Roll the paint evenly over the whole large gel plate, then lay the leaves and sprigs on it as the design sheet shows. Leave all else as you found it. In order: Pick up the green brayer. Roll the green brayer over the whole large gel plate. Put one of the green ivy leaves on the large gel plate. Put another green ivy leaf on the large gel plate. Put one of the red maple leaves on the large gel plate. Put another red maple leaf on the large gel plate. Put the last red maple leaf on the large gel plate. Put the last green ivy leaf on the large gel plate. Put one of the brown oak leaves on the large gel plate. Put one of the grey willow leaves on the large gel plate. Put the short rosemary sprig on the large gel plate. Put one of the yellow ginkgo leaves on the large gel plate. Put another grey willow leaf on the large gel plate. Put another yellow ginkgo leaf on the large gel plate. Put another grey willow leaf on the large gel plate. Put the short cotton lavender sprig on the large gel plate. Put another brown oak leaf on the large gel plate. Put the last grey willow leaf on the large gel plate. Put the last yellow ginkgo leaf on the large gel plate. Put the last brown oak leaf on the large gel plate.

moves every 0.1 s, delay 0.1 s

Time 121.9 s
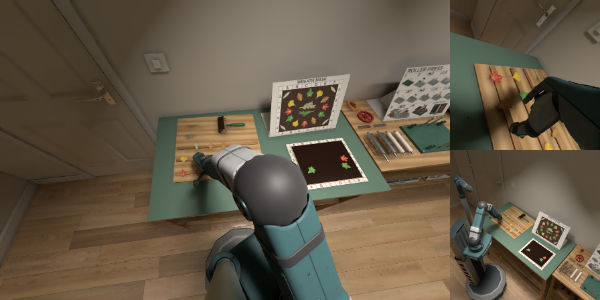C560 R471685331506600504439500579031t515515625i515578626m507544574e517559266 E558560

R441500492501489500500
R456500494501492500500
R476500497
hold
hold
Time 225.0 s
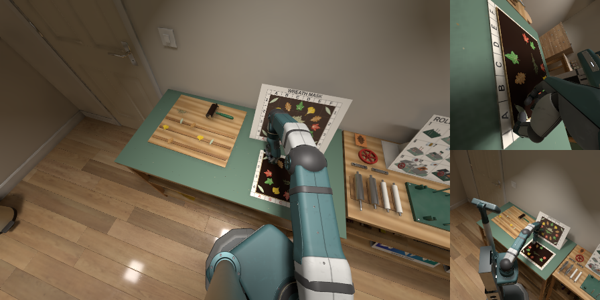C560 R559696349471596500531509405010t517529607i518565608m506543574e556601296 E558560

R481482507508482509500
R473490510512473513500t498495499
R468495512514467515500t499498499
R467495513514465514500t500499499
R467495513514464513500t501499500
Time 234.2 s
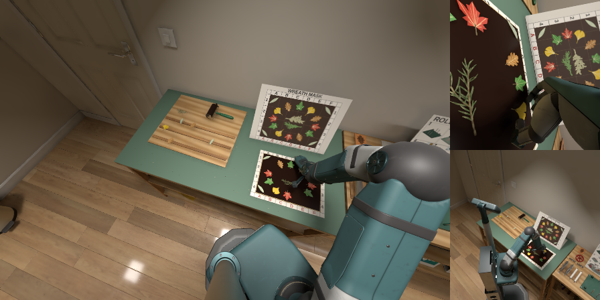C560 R602696332544590500483508598026t516518607i516575608m507543572e575563274 E558560

Rm500500502
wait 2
R494489502500499500500t501505500i501495500m500500501
R486480505500498501500
R467482511500495502500i501494500
R448491518501493504500t500502500
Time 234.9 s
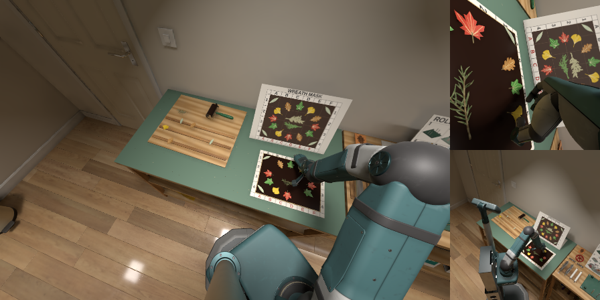C560 R599692333543590501481508598021t517522606i517572608m506543574e572560272 E558560

R437495522501491504500
R434495523501491504500t499497500i500499499
R434496523500491505500t500498500i500498499m500500498
R433497523500491505500t501502500i500499500m500501500
R432497524500491505500t500501500i500499500m500500499
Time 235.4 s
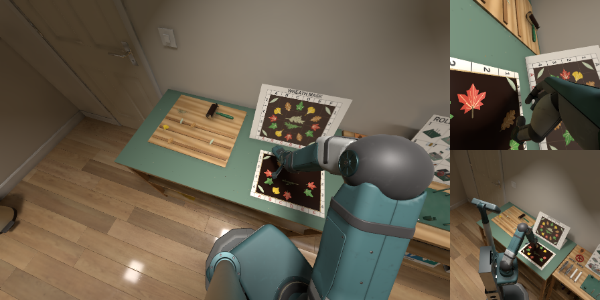C560 R566688345536593508465505593019t517522606i517568607m507543573e555559275 E558560

R432497524500492505500t500501500m500500499
R432498523500492505500t500502500i500501500m500500501
R432499523500493505500
R431499523499493505500
R432500522499494505500
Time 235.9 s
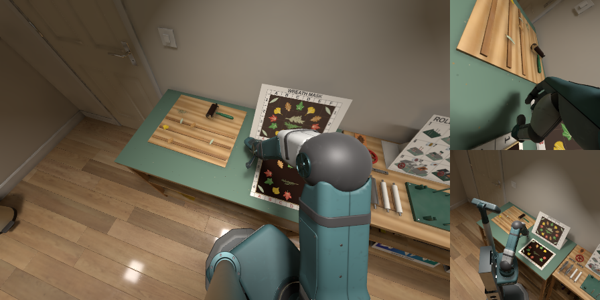C560 R532687358527596512452502588016t517525606i517568608m506543574e540564279 E558560

R432500523499494505500
R432500523499495505500
R433500523499496504500
R436501521499496504500
R447501517500497503500
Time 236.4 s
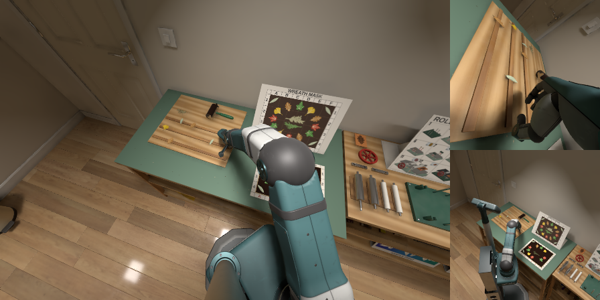C560 R498687371519598511444501583016t517525606i517569608m506544575e525575283 E558560

R462500512500498503500
R479500507
hold
hold
hold
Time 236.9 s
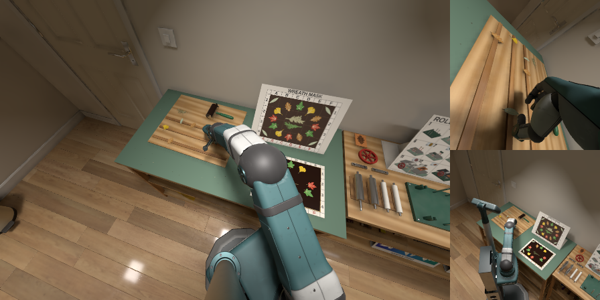C560 R484688376516598511442500581016t517525606i517569608m506544575e521580284 E558560

hold
hold
R499511499
R498522498
R498523499
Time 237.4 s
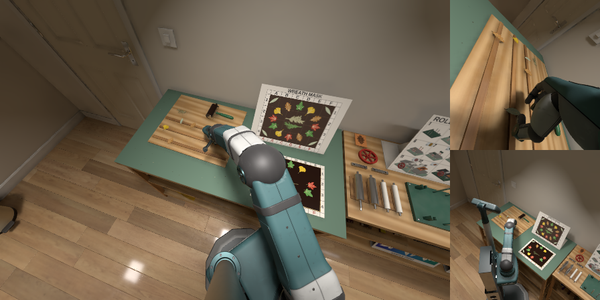C560 R484691375515598511442500581016t517525606i517569608m506544575e521581285 E558560

R499516500t500505500i500495500
R500508500
Ri501495500
Ri501495500
Ri501495500
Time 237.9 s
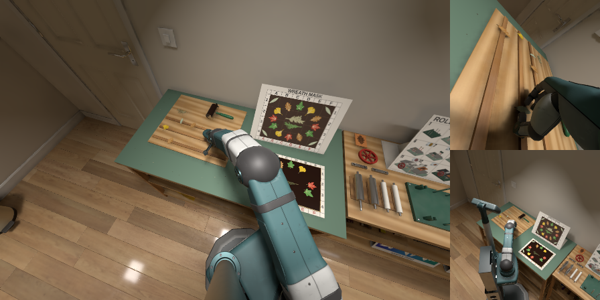C560 R484697375515598511442500581009t517530606i518564608m507544575e520586286 E558560

Rt500502500i500495500
Rt500503500i500495500
Rt500504500i500495500
Rt501504500i501495500
Rt501500500i500499500
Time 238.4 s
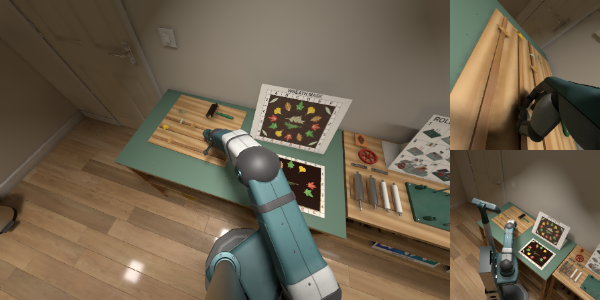C560 R484697375515598511442500581002t517533607i518557608m507544575e520586286 E558560

Rt501500499i501499499m500500498
Ri500499498
Rt500502499i500498499m500500497
hold
hold
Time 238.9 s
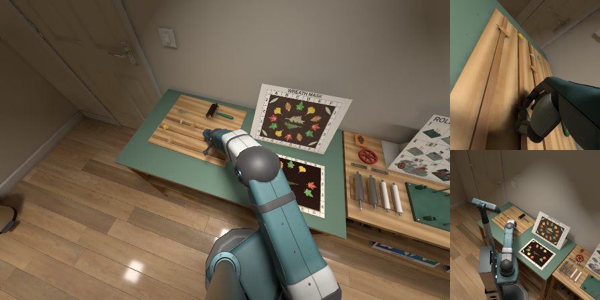C560 R484697375515598511442500581002t518533607i518557608m507544572e520586286 E558560

R500501500
Rt500501499
R500502500
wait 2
R501491496
R502482489500499499500
R505481471501497499500
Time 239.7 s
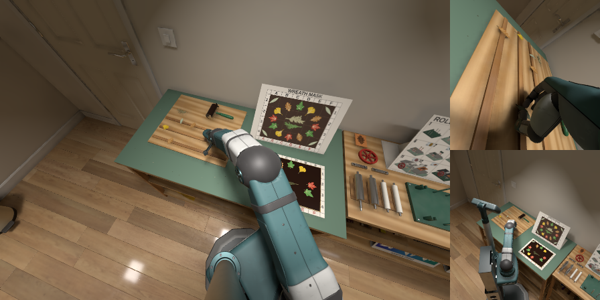C560 R484693373515598511441500581002t518533607i518557609m507544571e520582284 E558560

R509489452500496498500
R511495441500495498500
R511499438500495498500
R511501438500495498500
R511503441500495498500
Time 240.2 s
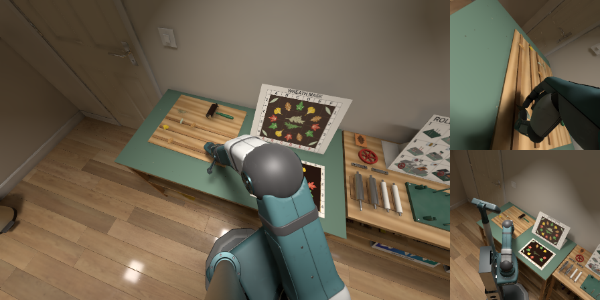C560 R489690345517597515435500576002t518533607i518557609m507544571e521564274 E558560

R509504452500495498500
R506503466
R503502482499498499500
hold
hold
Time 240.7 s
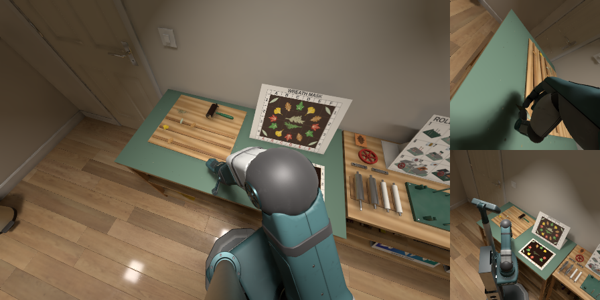C560 R492691329518597516431501572002t518533607i518557609m507544571e521559269 E558560

hold
hold
hold
R499500500
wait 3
R501500500 B500500498
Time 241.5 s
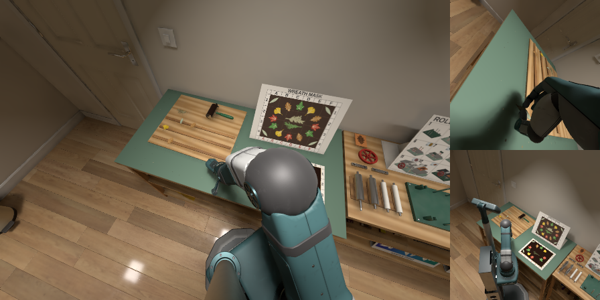C560 R491692329518597515431502572002t518533607i518557609m507544571e521559269 E558560

B499500491
B498500480
B497500469
B497500459
R501500500 B496500450
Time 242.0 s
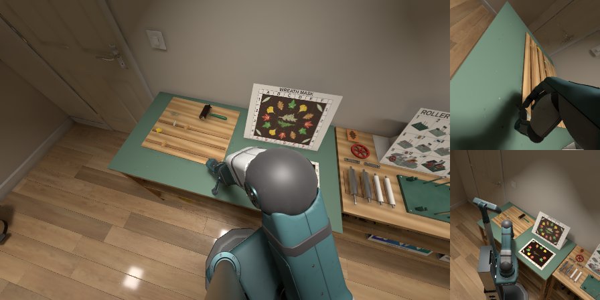C560 R492692329518597515431502572002t518533607i518557609m507544571e520559269 E558560

B495500441
B495500434
B495500427
R501500500 B494501423
R501499500500501500500 B493501419
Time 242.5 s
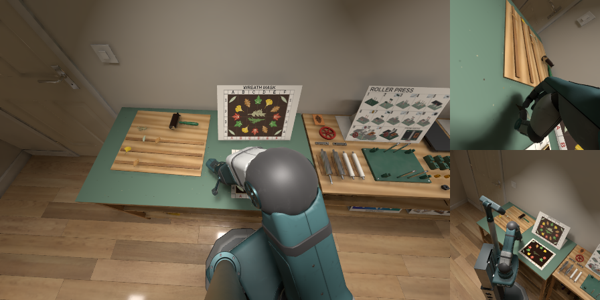C560 R492692329518597515431502572002t518533607i518557609m507544571e521559269 E558560

B493501418
B493501418
R501500500500500500500 B494501419
B494501421
B494501425
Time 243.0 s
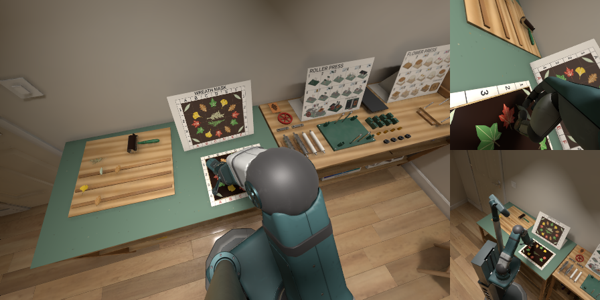C560 R492692329518597515431502572002t518533607i518557609m507544571e520559269 E558560

R500500500 B494500431
B495500438
B496500445
R500500500 B496500453
B497500463
